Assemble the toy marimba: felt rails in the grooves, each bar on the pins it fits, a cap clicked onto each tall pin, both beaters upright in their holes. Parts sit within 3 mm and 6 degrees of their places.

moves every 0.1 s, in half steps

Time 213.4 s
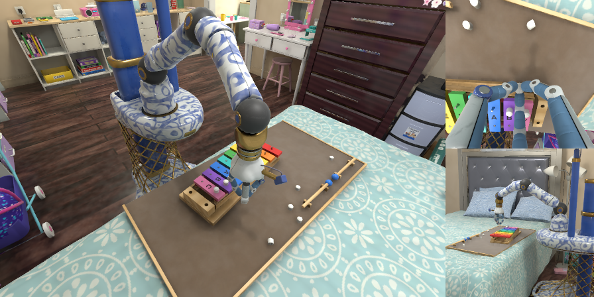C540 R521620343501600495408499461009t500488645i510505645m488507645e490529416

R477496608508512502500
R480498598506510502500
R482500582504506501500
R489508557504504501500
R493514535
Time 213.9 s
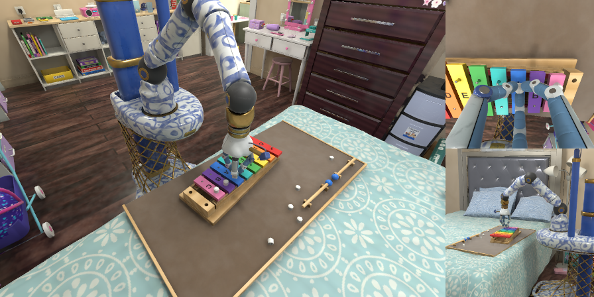C540 R516620367501600499405501468009t500488645i510505645m488507645e487516431

R498512516
R498504506
hold
R500500500502500501500
hold
hold
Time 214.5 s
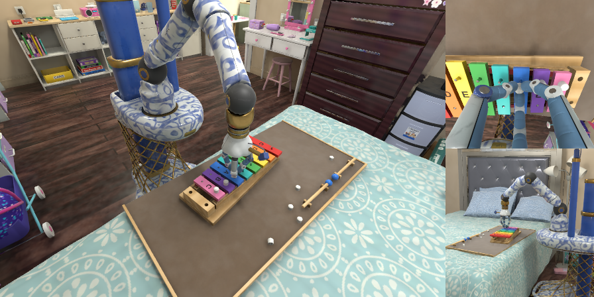C540 R516621368500600500405500468009t500488645i510505645m488507645e487516432

hold
R499504498498500501500
R497508495
R499510498498500501500i473486479m527483478
R501510498
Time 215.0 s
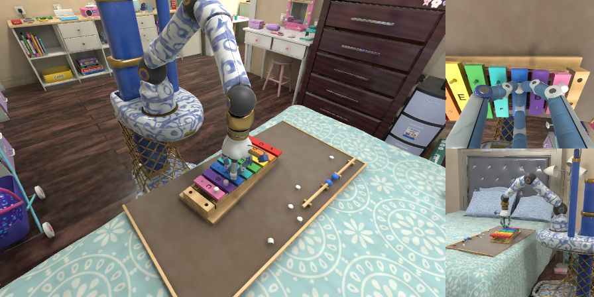C540 R516623368499600499405499468009t500488645i510506645m488507645e488516432

R500512500
R500512500
R500510500
R500512500
R500516500
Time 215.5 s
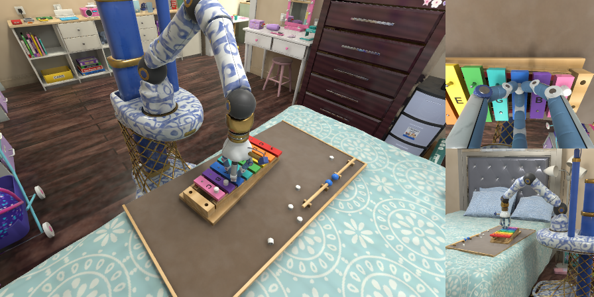C540 R516625368500600499405499468009t500488645i510506644m488507645e489517431

R498518499
R498518499
R501500498500500500500i473484479m527484479
hold
hold
hold
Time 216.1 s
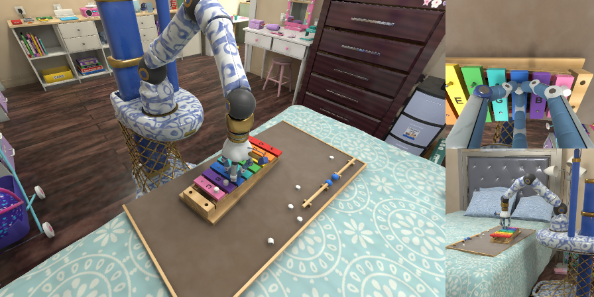C540 R516625368500600499405499468009t500487645i510505644m488507645e489517431

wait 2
Rt500521487i474485479m527484480
R501500498t500510495i487492492m514492492
R501498498t500499500i499500500m501500500
Ri501500500m499500500
R500498500t500499500i501501500m499501500
R500494500t500499499i502501499m499501499
R500490500t500497499i502501499m498501499
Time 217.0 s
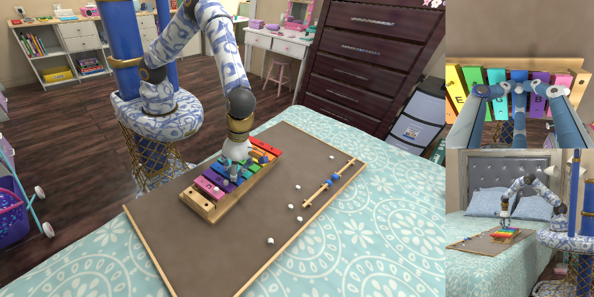C540 R516624368500600499405499468014t500485645i512507645m486509645e489517431

R500482500t500494500i507504500m495503500
R502476499t500494501i507504501m495503501
R514476493500498500500t500495502i506504502
R530482487500492500500m498501501
R561490475500478500500
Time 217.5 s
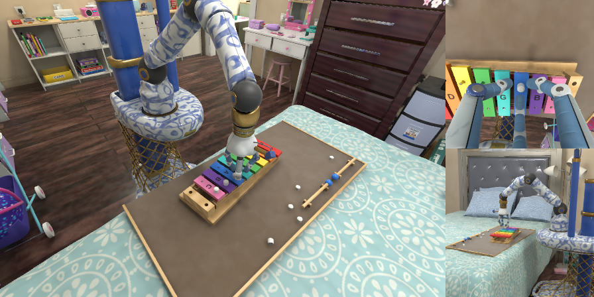C540 R520619366500600498407499464029t500477646i519511646m481511646e488517432

R586496463498464499500
R604502453497450497500
R610504451497440495500i501500500
R613514449497434497500
R610530453495434497500
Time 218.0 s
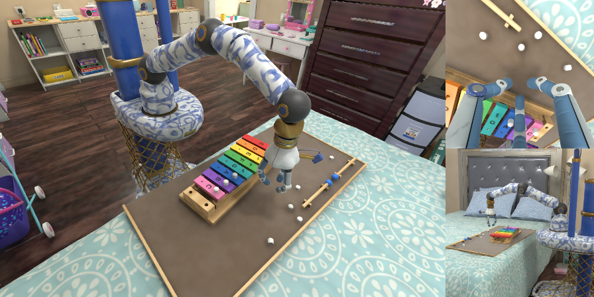C540 R545619355501600497431498428030t500477647i520511646m480512646e497536419

R589554462495440497500
R564572469495450497500
R536570483497468495500
R515554491497482495500
R505528497499492498500
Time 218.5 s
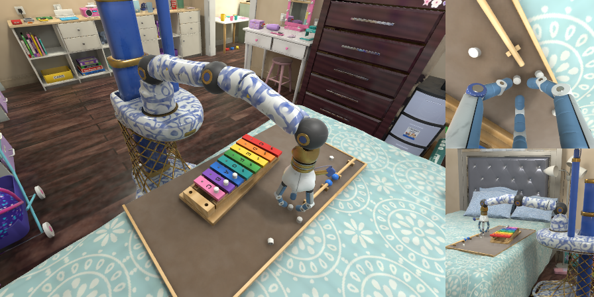C540 R559635349504600495463497407030t500477647i520511646m480512646e500562409

hold
hold
hold
R503508505499500498500
R504518509497500497500
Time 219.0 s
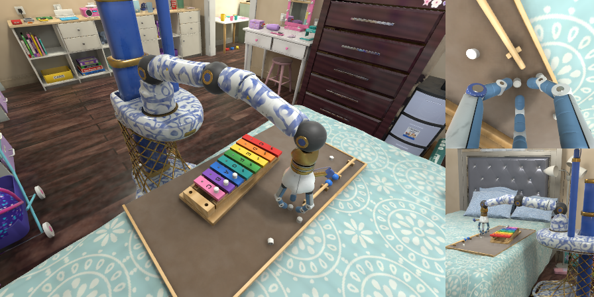C540 R560637349504600495464497407030t500477647i520511646m480512646e500562409

R502522509
R499522504
R500514500
hold
hold
Rt500503500i498499500m501499500
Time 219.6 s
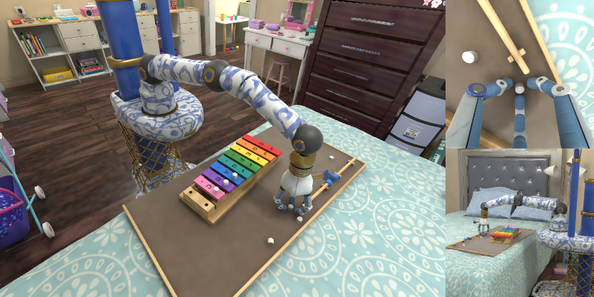C540 R560641350505600493464496407030t500477647i520511646m480512646e501561411

Rt500508500i493496500m506496500
Rt500503499i498499499m502499499
Rt500510496i487493494m513492494
Rt500519490i477487485m524486485
Rt500524486i471483479m529483479
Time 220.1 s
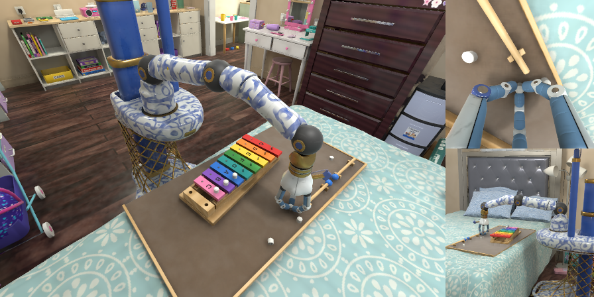C540 R560641350505600493464496407010t500487644i511506643m489506643e501561411

Rt500502500i498499500m502499500
Rt500510494i487492492m513494492
Rt500519488i476487482m523488483
Rt500521487i475486481m525487481
hold
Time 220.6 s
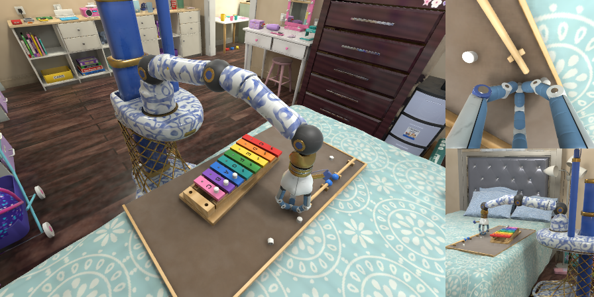C540 R560641350505600493464496407008t500488644i510506643m489506643e501561411

Rt500519488
hold
hold
R500498500
R500486500
R498470501t500516491i479487485m521488485
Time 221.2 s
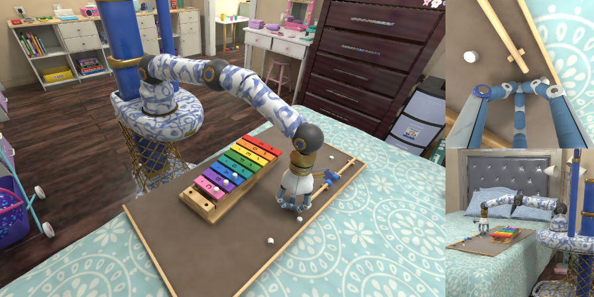C540 R560639350505600493464496407008t500488644i510506643m490506643e501561411

R492446506499498502500t500511494i485490490m515491490
R484428512501494502500
R464420526503492503500t500513493i483490489m517490489
R442428540505490503500t500516491i480489486m520489486
R423448556505488505500t500518488i478487483m522487483
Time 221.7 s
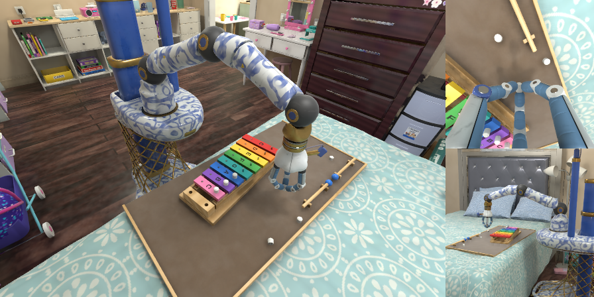C540 R551621356504600495470497405008t500487644i510506643m490506643e498540417

R415472562505488505500t500519488i477486482m523487482
R410488565505490505500
R410494565507490506500e463426546
R418498559505490505500
R431502548505492505500
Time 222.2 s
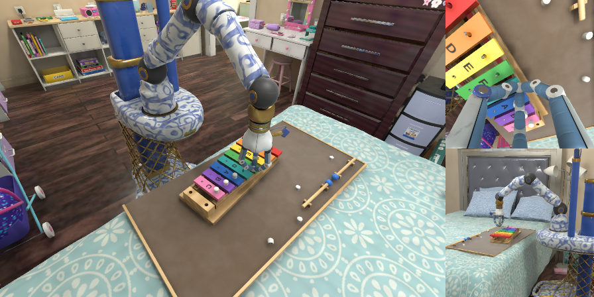C540 R529619372501600499479499402007t500488644i510506643m490506643e488517430

R450508532
R470512519
R487510509t500517490i479488484m520488485
R495504503t500512494i485491490m515491491
hold
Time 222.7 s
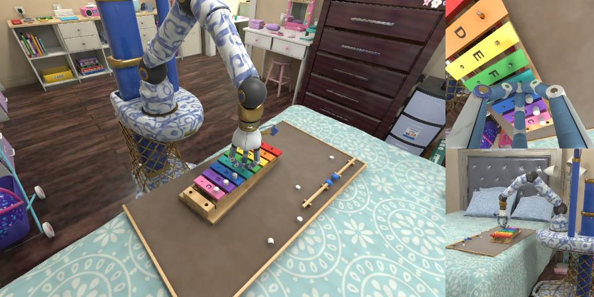C540 R523621376500600500480500402008t500487644i510506643m490506643e484513432

R500500500
Rt500513493m515491490
R500500500497498495500
R498500499492498490500
R498500501491500485500
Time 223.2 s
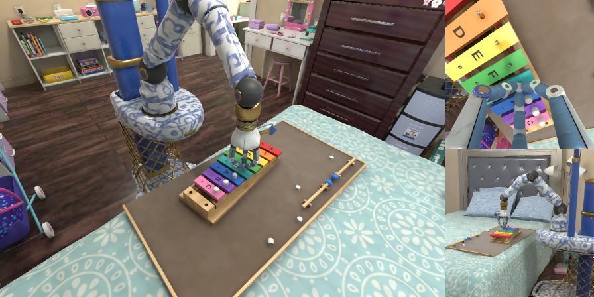C540 R523621376504600497481498402008t500487644i510505643m489506643e483512432

R498500499491500485500
R498500499491500487500
R498500499491500487500
hold
hold
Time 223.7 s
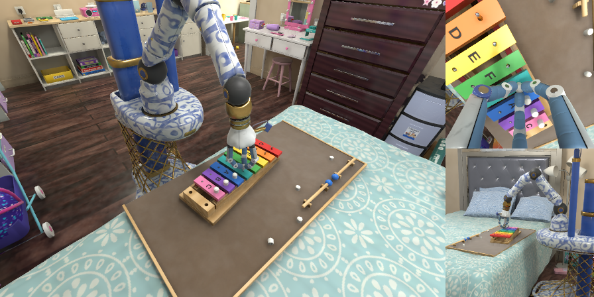C540 R523621375514599491480493402008t500487644i510505643m489506643e478508433

hold
hold
R498504501
R498510501500502500500
R500512500
R500512500
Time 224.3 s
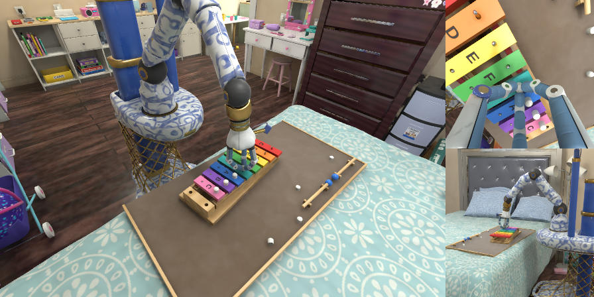C540 R523623376514599491479494402008t500487644i510505643m490506643e479508433

R500512500t500514492i484491489m516489489
R498510499t500513492i485492490m515490490
R498512501t500515491i482490488m517488488
R499516502t500518489i480488485m520487484
R499518502t500519488i477487483m523486482
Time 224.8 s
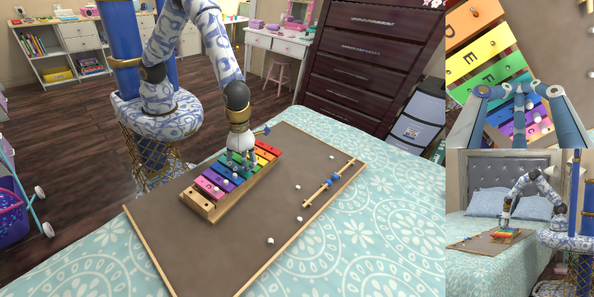C540 R523625376514598490479493402008t500488644i510506643m490505643e479509432

R500520500
R501500498500500500500i477487482m523487482
hold
hold
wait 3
R500500500t500517490i479488485m521488485
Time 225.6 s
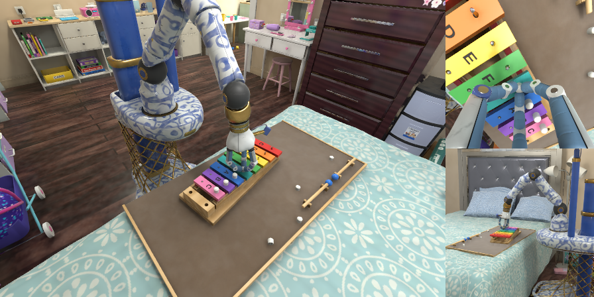C540 R523624375515598490479493402007t500488644i510505642m490505643e479509432

R500496500t500508496i490494494m510494494
Rt500499500i500500501m500500501
Rt500499500i501500500m499500500
R500494500t500499499i501501499m499501499
R502490501t500499499i502501499m499501499
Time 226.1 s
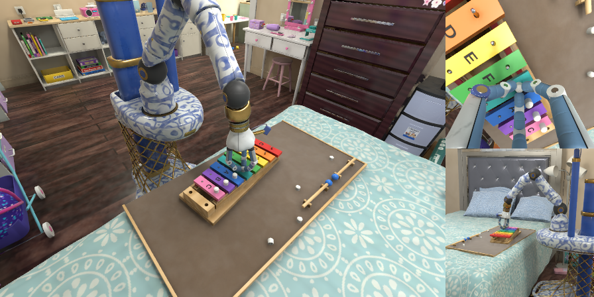C540 R523624375515598490479493402012t500485644i511506643m487506644e479509433

R502482501t500498500m499501499
R501476496t500497501i503502501m498502501
R504476486498502499500t500495502i505503503m496503502
R510482472496508501500t500495502i506503503m495503503
R521490444484522504500t500495502i505503503m495503502
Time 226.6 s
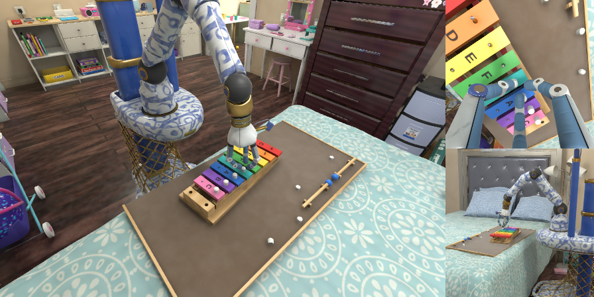C540 R524618372514598488477492403021t500480645i516509645m484509645e478508434

R529498421472536505500
R534504410460548502500i502502501
R534504410453554498500
R534506412450556493500i501501500
R533508414447554488500
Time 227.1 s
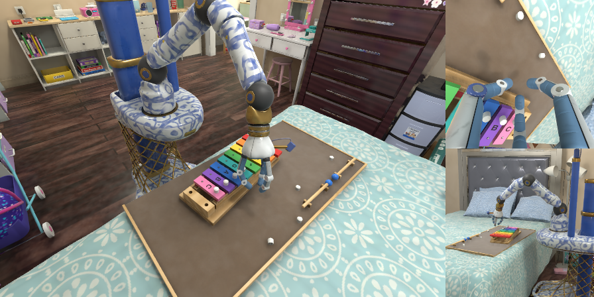C540 R532619349502589454441464428029t500478647i519511646m481511646e498522440

R533516414444550483500
R533526416443546481500
R528546425444540479500
R524562440450532478500
R513562466463520484500
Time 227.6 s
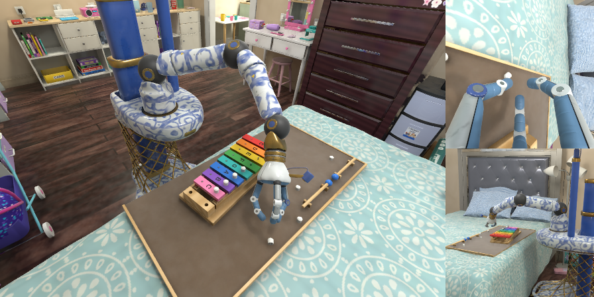C540 R540627329490561421414455476029t500477647i520512646m481511646e518560449

R506552487478510490500
R501528498489504495500
hold
hold
hold
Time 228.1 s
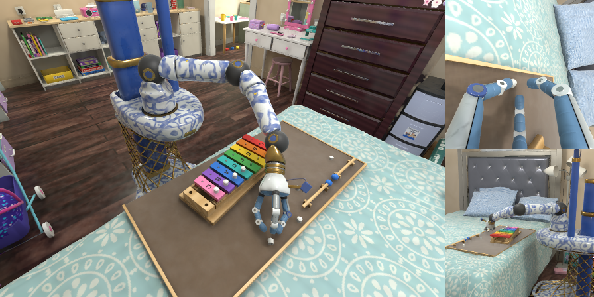C540 R540634327489553416411458485029t500477647i520512646m481511646e519573451

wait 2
R499502496
R499502489
R499504487
R499504489500498500500
R501504490
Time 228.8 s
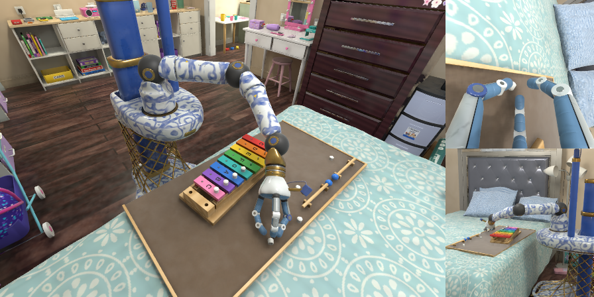C540 R540635325489553416411458485029t500477647i520512646m481511646e519574449

R499502489
R499504489
R498506491
R500508494
R500510494498498499500
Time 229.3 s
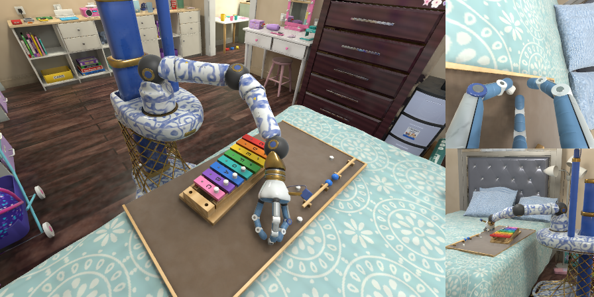C540 R540636323489553416411457484029t500477647i520512646m481511646e519575446

R499510496
R499510498
R500508500
R500506500
R500504500
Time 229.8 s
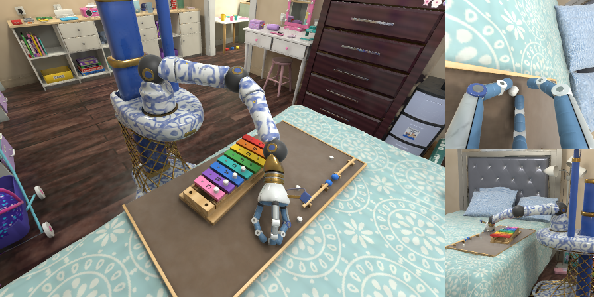C540 R540639322490553416411457484029t500477647i520512646m481511646e518578446

hold
R498504499
hold
R500504500
R500500500t500499500
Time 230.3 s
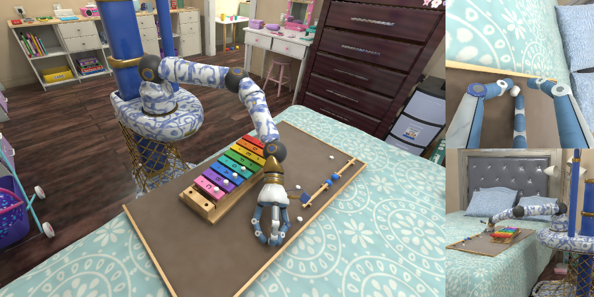C540 R540639322490553415411458484028t500478646i520512646m481511646e518578446

hold
hold
Rt500498500
hold
Rt500498501
hold
hold
R500502500
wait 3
Rt500509500m506496500
Rt500511500
R498502499t500510500
Rt500506500m503498500
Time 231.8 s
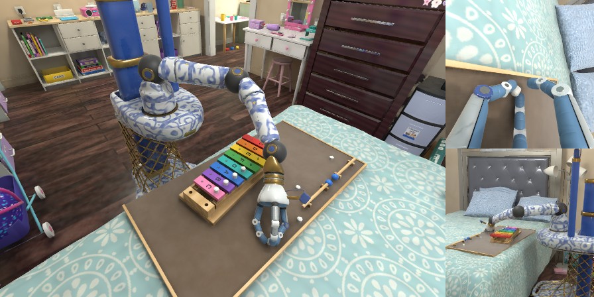C540 R540640322490553416411458484021t500486647i520512646m484509647e518578446

R500500500m505497499
Rm507495499
Rm509492498
Rm510490496
Rm510489493
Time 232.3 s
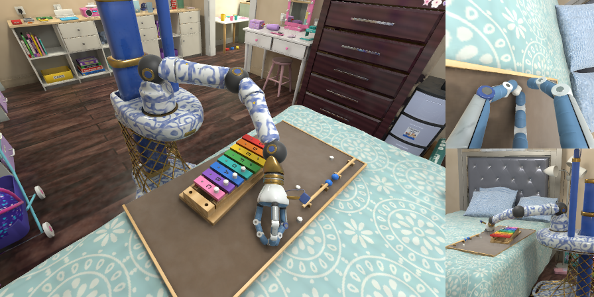C540 R540640322490553416411457484019t500486648i520512646m487509649e518578446

Rm506489494
hold
hold
R501488504502500501500
R501478511506500500500
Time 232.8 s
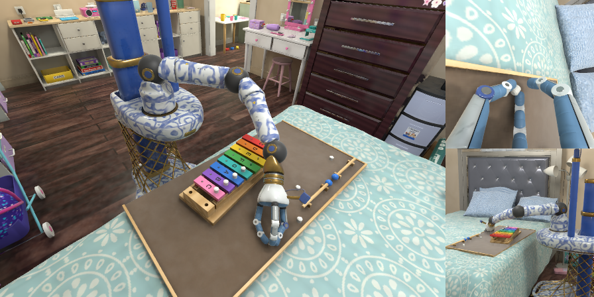C540 R540639322490553416411457484019t500484649i520512646m487507647e518577446

R503476521519500497500
R504480530535500495500
R505486535545500495500
R507490535549500494500
R506492533549500494500
